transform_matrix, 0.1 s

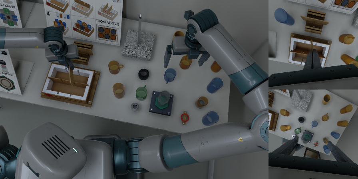R 415 -438 330, 0 0 -100, 0 -100 0, 128. L 511 58 140, 0 0 -100, 9 -100 0, 3. Base. Camera 35 -215 1150, 32 -3 -95, -5 -100 1
right matrix: 1.000 0.000 -0.002 0.415 0.000 -1.000 0.002 -0.438 -0.002 -0.002 -1.000 0.330; gripper: 0.128
left matrix: 0.995 0.095 0.002 0.511 0.095 -0.995 0.001 0.058 0.002 -0.001 -1.000 0.140; gripper: 0.003
base: 0.000 0.000 0.000

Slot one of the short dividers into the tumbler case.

right matrix: 1.000 0.000 -0.001 0.415 0.000 -1.000 0.001 -0.438 -0.001 -0.001 -1.000 0.330
left matrix: 0.995 -0.097 0.001 0.487 -0.097 -0.995 0.002 0.055 0.001 -0.002 -1.000 0.134; gripper: 0.000
